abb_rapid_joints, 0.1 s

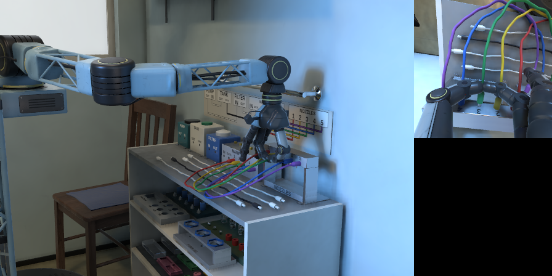R joints 79 96 96 71 82 -94 80, 649 -590 115, 0 0 -100, -3 100 0, 0, tips 0 -11 158, 30 94 176, 0 7 161, -30 95 176. Torso joints 541. Camera -269 -1702 491, 52 83 -21, 85 -53 0
MoveAbsJ [78.5,96.3,96.0,70.6,81.8,-93.6,80.0], vmax, fine, tool0;
g_MoveTo 0.0;
Set_thumb [0.0,-11.0,158.0];
Set_index [30.3,94.3,176.4];
Set_middle [0.0,6.9,160.8];
Set_ring [-30.3,94.8,176.0];
Set_torso [540.7];

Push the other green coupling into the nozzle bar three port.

MoveAbsJ [77.9,96.3,95.9,69.7,81.8,-93.5,79.8], vmax, fine, tool0;
g_MoveTo 0.3;
Set_thumb [0.0,3.0,148.0];
Set_index [30.3,93.4,177.2];
Set_middle [0.0,-16.1,143.8];
Set_ring [-30.3,94.9,175.7];
